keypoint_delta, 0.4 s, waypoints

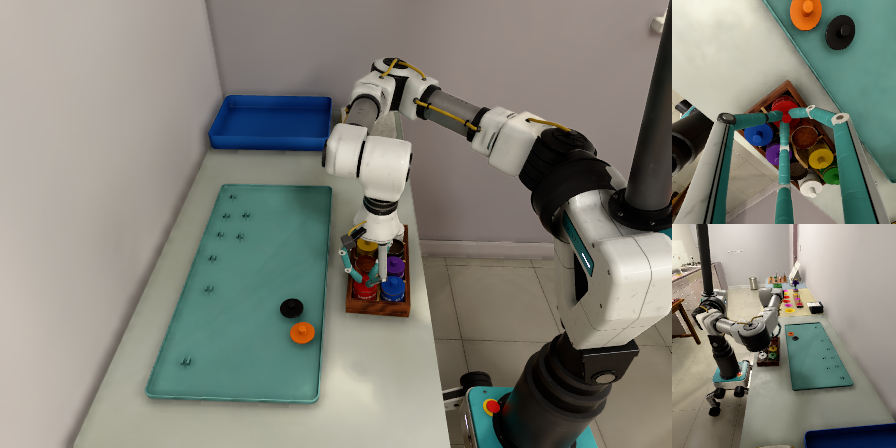R 66 686 592, -5 100 2, -31 -4 95, 8, tips 0 -7 197, 12 7 199, -8 5 198. Base. Camera 753, 0 67 74, 100 0 0

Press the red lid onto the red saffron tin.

R499496500499501508503501493t500505499i493496498m507495498 B500500500
